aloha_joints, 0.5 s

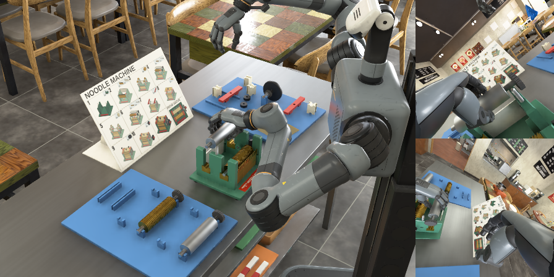R joints 136 122 -114 125 110 -69 -2, 469 -357 345, 0 -1 -100, 86 51 -1, 31, tips 17 23 123, 26 71 125, 6 71 125, -15 71 121. L joints 54 35 -78 128 -2 -77 77, 463 -109 157, 39 -17 -91, -79 44 -42, 33, tips 17 -22 123, 26 -71 125, 6 -71 124, -15 -72 121. Torso joints 640. Base. Camera 377 1322 1172, 8 -80 -59, -100 -10 0
[0.934, 0.611, -1.356, 2.233, -0.039, -1.343, 1.345, 0.34, 0.017, -0.022, 0.123, 0.026, -0.071, 0.125, 0.006, -0.071, 0.124, -0.015, -0.072, 0.121, 2.365, 2.134, -1.984, 2.183, 1.925, -1.206, -0.038, 0.32, 0.017, 0.023, 0.123, 0.026, 0.071, 0.125, 0.006, 0.071, 0.125, -0.015, 0.071, 0.121, 0.640, 0.000, 0.000, 0.000]

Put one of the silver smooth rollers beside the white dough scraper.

[0.896, 0.607, -1.437, 2.165, -0.145, -1.286, 1.379, 0.19, 0.020, -0.052, 0.114, 0.025, -0.054, 0.120, 0.006, -0.063, 0.122, -0.015, -0.067, 0.120, 2.366, 2.137, -1.983, 2.184, 1.925, -1.208, -0.038, 0.33, 0.017, 0.023, 0.123, 0.026, 0.070, 0.125, 0.006, 0.070, 0.125, -0.015, 0.072, 0.121, 0.640, 0.000, 0.000, -0.001]
